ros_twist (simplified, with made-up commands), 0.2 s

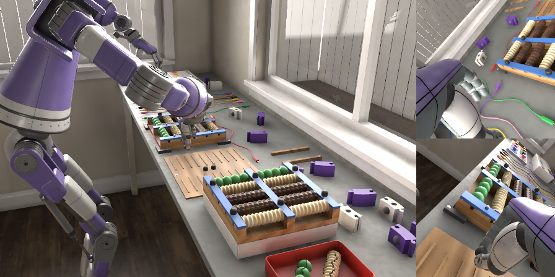R 380 -135 39, 0 0 -100, 0 100 0, 3, tips 15 33 124, 16 57 126, 6 43 68, -10 40 60. L 350 358 196, 0 0 -100, -86 51 0, 61, tips 15 -9 124, 21 -85 125, 4 -85 125, -12 -85 122. Base. Camera 41 -1385 611, 29 87 -39, 95 -32 -1

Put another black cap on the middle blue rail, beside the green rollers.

right_twist: {linear: {x: -0.008, y: 0.079, z: 0.164}, angular: {x: 0.00, y: 0.00, z: 0.00}}
right_gripper: {position: 0.000}
right_thumb: {thumb_x: 0.000, thumb_y: 0.000, thumb_z: 0.000}
right_index: {index_x: 0.000, index_y: 0.000, index_z: 0.000}
right_middle: {middle_x: 0.000, middle_y: 0.001, middle_z: -0.011}
right_ring: {ring_x: 0.000, ring_y: 0.000, ring_z: -0.005}
left_twist: {linear: {x: 0.000, y: 0.000, z: 0.000}, angular: {x: 0.00, y: 0.00, z: 0.00}}
left_gripper: {position: 0.061}
left_thumb: {thumb_x: 0.000, thumb_y: 0.000, thumb_z: 0.000}
left_index: {index_x: 0.000, index_y: 0.000, index_z: 0.000}
left_middle: {middle_x: 0.000, middle_y: 0.000, middle_z: 0.000}
left_ring: {ring_x: 0.000, ring_y: 0.000, ring_z: 0.000}
cmd_vel: {linear: {x: 0.000, y: 0.000}, angular: {z: 0.00}}
